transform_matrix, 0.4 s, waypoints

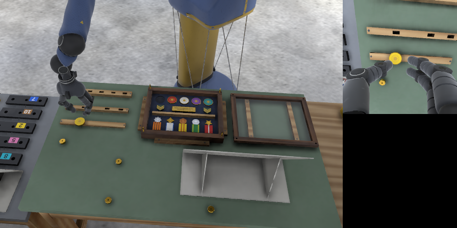R 281 -1056 96, 0 2 -100, 64 77 1, 33, tips 0 -28 177, 15 27 178, -15 27 178. Base. Camera 1185 -1227 1094, -50 38 -78, 59 81 1
matrix: -0.771 0.637 0.000 0.281 0.637 0.770 0.018 -1.056 0.011 0.014 -1.000 0.096; gripper: 0.033; thumb: 0.000 -0.028 0.177; index: 0.015 0.027 0.178; middle: -0.015 0.027 0.178
base: 0.000 0.000 0.000

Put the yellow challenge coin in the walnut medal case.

matrix: -0.770 0.638 -0.002 0.276 0.638 0.770 0.007 -1.069 0.006 0.004 -1.000 0.056; thumb: 0.000 -0.028 0.176
